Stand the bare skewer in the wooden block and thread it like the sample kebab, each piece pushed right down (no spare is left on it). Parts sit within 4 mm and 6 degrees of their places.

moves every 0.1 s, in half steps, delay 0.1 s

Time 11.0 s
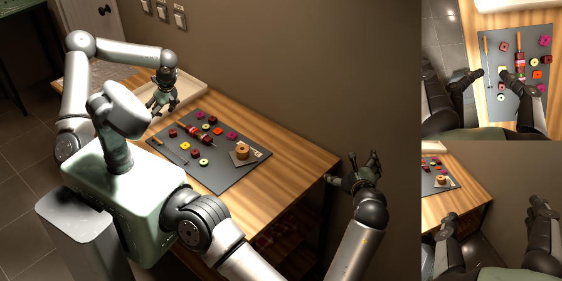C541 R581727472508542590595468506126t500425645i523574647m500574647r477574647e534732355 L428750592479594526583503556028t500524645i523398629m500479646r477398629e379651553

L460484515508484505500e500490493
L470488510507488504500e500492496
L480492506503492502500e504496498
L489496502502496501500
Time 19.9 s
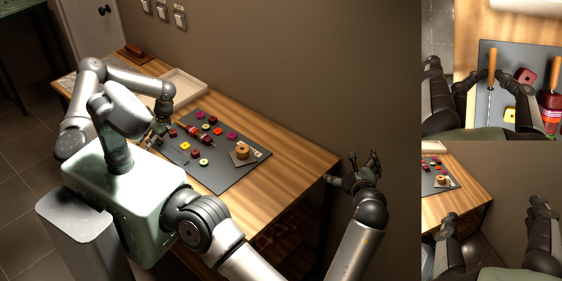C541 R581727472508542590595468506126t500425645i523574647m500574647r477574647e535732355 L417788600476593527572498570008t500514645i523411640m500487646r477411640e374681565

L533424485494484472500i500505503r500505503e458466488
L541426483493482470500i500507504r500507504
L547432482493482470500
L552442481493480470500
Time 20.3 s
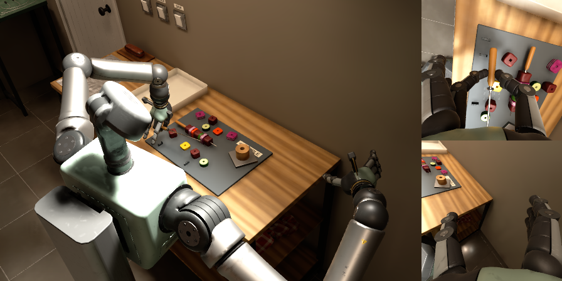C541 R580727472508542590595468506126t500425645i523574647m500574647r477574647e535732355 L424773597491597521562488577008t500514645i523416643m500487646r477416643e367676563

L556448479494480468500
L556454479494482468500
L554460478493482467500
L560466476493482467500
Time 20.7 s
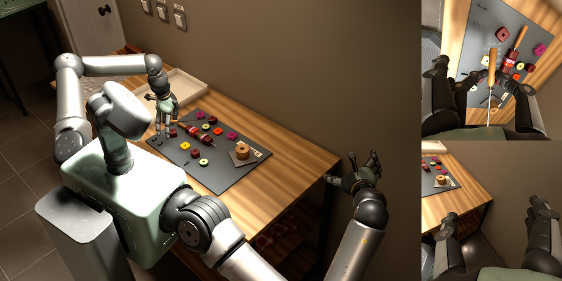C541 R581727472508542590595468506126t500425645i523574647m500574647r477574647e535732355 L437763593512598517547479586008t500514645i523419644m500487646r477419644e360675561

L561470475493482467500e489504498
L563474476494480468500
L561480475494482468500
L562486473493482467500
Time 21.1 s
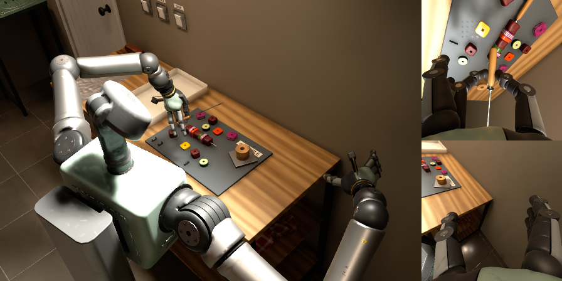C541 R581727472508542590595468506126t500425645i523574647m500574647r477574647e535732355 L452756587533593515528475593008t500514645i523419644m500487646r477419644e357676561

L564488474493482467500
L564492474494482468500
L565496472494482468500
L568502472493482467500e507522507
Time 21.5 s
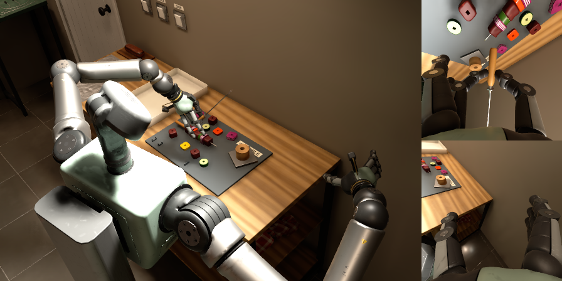C541 R581727472508542590595468506126t500425645i523574647m500574647r477574647e535732355 L467754582552584517509475596008t500514645i523419644m500487646r477419644e355681562

L566508473493480467500
L565512472494482468500
L565516472495482466500
L565522472495482466500
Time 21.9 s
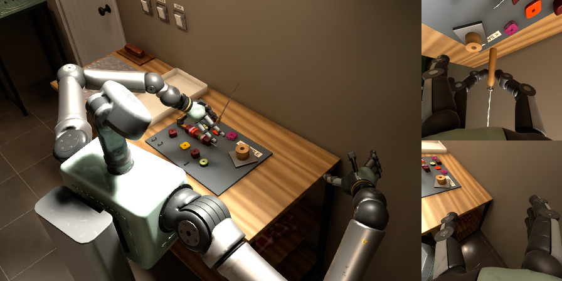C541 R581727472508542590595468506126t500425645i523574647m500574647r477574647e535732355 L482756576568570521490481598008t500514645i523419644m500487646r477419644e359687563

L565530472494482468500
L562536473494482468500e543552511
L557542477494482468500
L543544480497484472500
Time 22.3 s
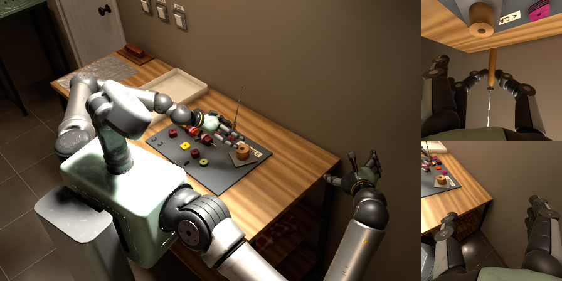C541 R581727472508542590595468506126t500425645i523574647m500574647r477574647e534732355 L497762570580553528472491596008t500514645i523419644m500487646r477419644e366697566

L528542485498488477500
L515534491499492483500
L505526496499494490500
L501516498499496494500
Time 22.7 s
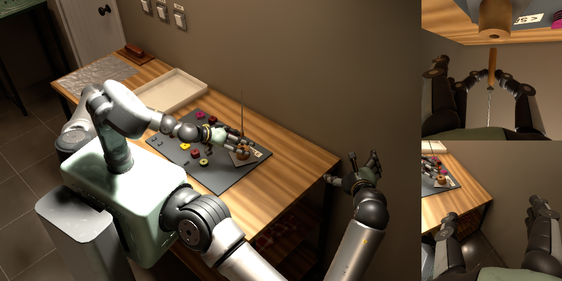C541 R581727472508542590595468506126t500425645i523574647m500574647r477574647e534732355 L504770568584542534463499593008t500514645i523419644m500487646r477419644e372710566

L498506499
L498502499501500498500
hold
hold
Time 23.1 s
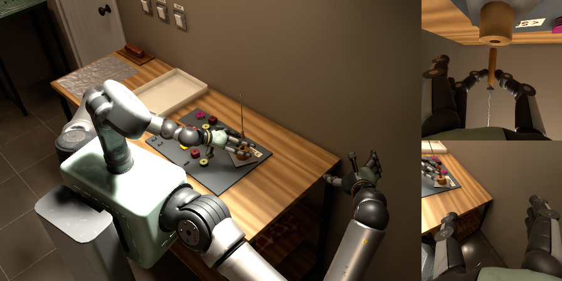C541 R581727472508542590595468506126t500425645i523574647m500574647r477574647e534732355 L504772568584540535462499592008t500514645i523419644m500487646r477419644e373713565

hold
L493500500499500497500
L487504501498500496500
L490510501
L496510500t500489495i500501500m500516494r500501500
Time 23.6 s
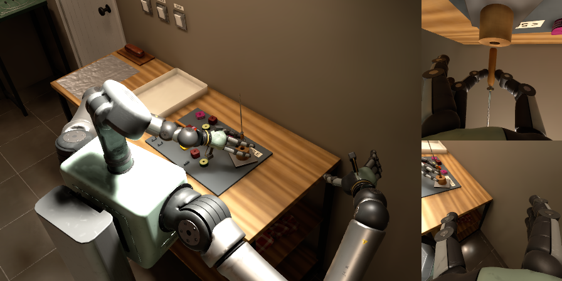C541 R581727472508542590595468506126t500425645i523574647m500574647r477574647e534732355 L503773568585540535462501592008t500514645i523419644m500487646r477419644e372714565

L498514499
L497516501501500498500
L496522500i500502501r500502501e512508500
L497526498e512510500
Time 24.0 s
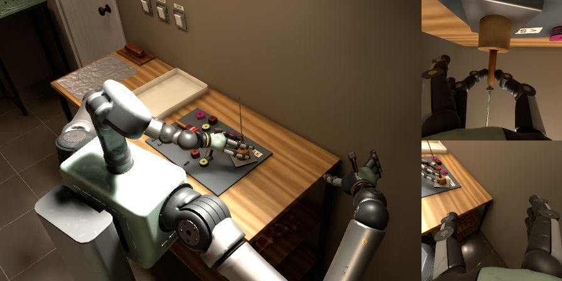C541 R581727472508542590595468506126t500425645i523574647m500574647r477574647e534732355 L503776568585539535462501592008t500513644i523420644m500487647r477420644e373716565

L498526499
L497526501
L496520500
L497512498
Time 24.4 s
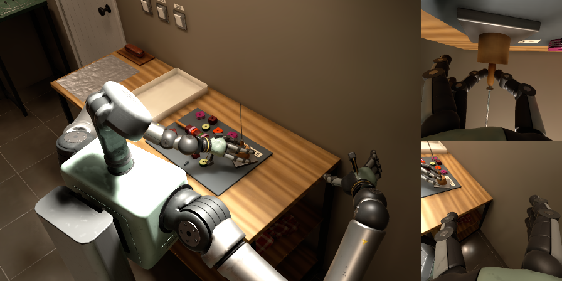C541 R581727472508542590595468506126t500425645i523574647m500574647r477574647e535732355 L503782568585539535462501592008t500513644i523422645m500487647r477422645e375719565

L498506499
L498504499
hold
hold
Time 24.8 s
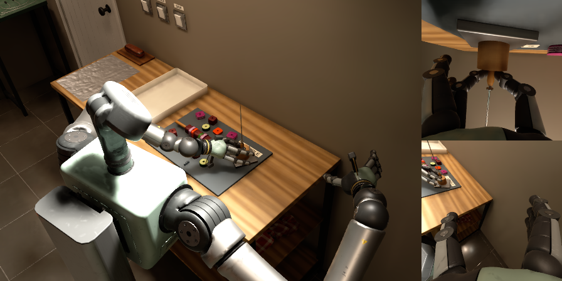C541 R581727472508542590595468506126t500425645i523574647m500574647r477574647e535732355 L503784568585539535462501592008t500513644i523422645m500487647r477422645e375720564

L497500501t500495498m500509497
L497498501t500501500m500501500
Lm500499500
Lt500501500
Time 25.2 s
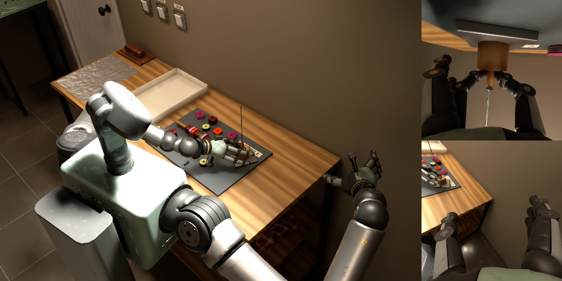C541 R581727472508542590595468506126t500425645i523574647m500574647r477574647e535732355 L503784568585539535462501592010t500514644i523422645m500486648r477422645e375720564

Lt500501500m500500499
Lt500502500m500499499
Lt500506500i500498499m500495499r500498499
Lt500511500i500487493m500491499r500487493
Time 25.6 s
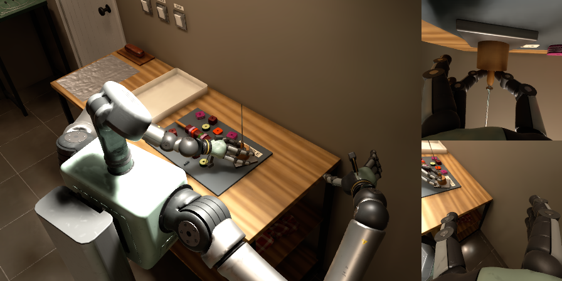C541 R581727472508542590595468506126t500425645i523574647m500574647r477574647e535732355 L503784568585539535462501592012t500515644i523422645m500484647r477422645e375720564

Lt500517500i500484491m500489500r500484491
Lt500520500i500485491m500489500r500485491
Lt500521499i500488491m500491500r500488491
Lt500509500i500490492r500490492
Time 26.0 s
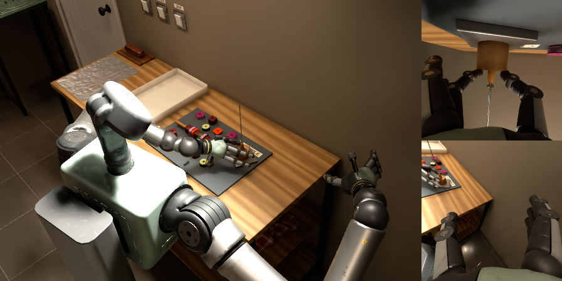C541 R581727472508542590595468506126t500425645i523574647m500574647r477574647e535732355 L503784568585539535462501592036t500528644i523408638m500474647r477408638e375720564

Lt500500501
Lt500495501i500495496r500495496
hold
hold
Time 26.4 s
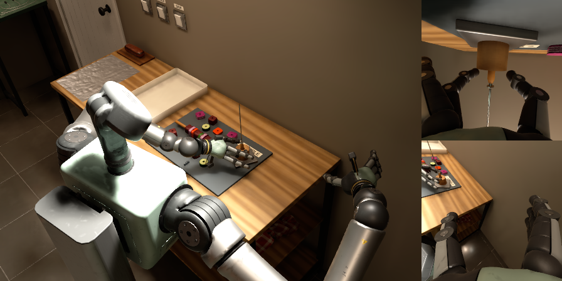C541 R581727472508542590595468506126t500425645i523574647m500574647r477574647e535732355 L503784568585539535462501592049t500536645i523399630m500469646r477399630e375720564

hold
L484494495
L468488491499500502500
L451480495497502505500
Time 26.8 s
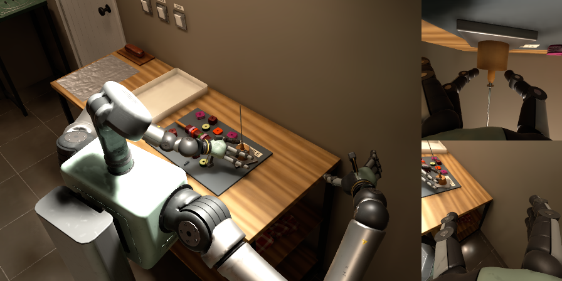C541 R581727472508542590595468506126t500425645i523574647m500574647r477574647e535732355 L502784568585539535462501592047t500533645i523398629m500469646r477398629e374720564

L440472502497502508500
L426464512496502510500e429450496
L416460525494502513500
L414462535492502516500
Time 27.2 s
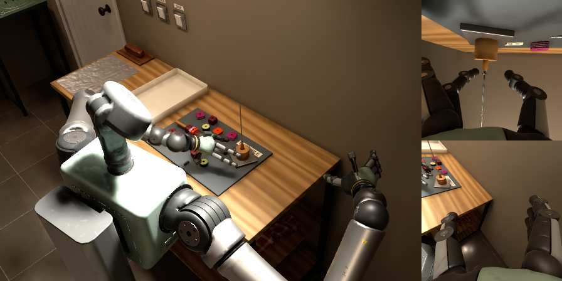C541 R581727472508542590595468506126t500425645i523574647m500574647r477574647e535732355 L489779568583544533463501593047t500533645i523398629m500469646r477398629e361712564

L417468542492504516500
L421470550494504517500
L421476554493504519500
L420482559492502521500
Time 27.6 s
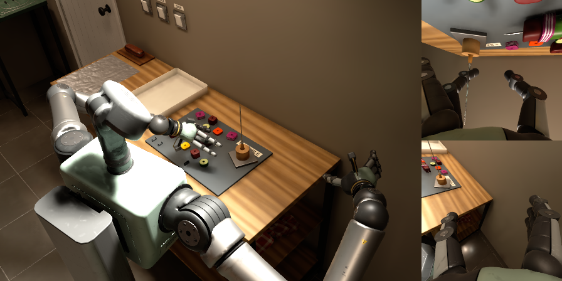C541 R580727472508542590595468506126t500425645i523574647m500574647r477574647e534732355 L471772577578555529465501594047t500533645i523398629m500469646r477398629e343702559

Re503498502 L421486561492502521500e465474480
L424494561493504519500e476478485
L424502563492504521500
L425510562492504521500
